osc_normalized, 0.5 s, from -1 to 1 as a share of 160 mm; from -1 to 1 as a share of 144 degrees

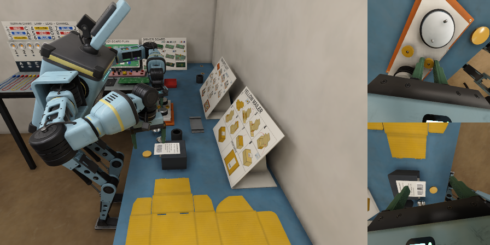R 398 -394 167, -1 -1 -100, -96 -27 1, 102. L 413 102 57, -1 0 -100, -94 -35 0, 23. Base. Camera 485 -1066 700, 6 83 -55, 100 -7 1

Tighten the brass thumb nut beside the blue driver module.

[0.000, 0.000, 0.000, 0.000, 0.000, 0.000, -0.85, 0.000, 0.000, 0.000, 0.000, 0.000, 0.005, 0.30, 0.000, 0.000, 0.000]
